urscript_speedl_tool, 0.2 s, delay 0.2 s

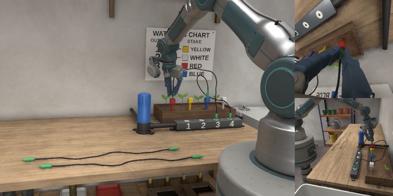R 124 250 1248, 13 94 33, -87 -5 48, 10. Base. Camera 405, 1 22 98, 100 -3 0

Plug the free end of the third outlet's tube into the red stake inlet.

speedl(in_tool([0.000, 0.000, 0.000, 0.00, 0.00, 0.00]), a=5)
rq_move(255)
set_base([0.000, 0.000, 0.00])
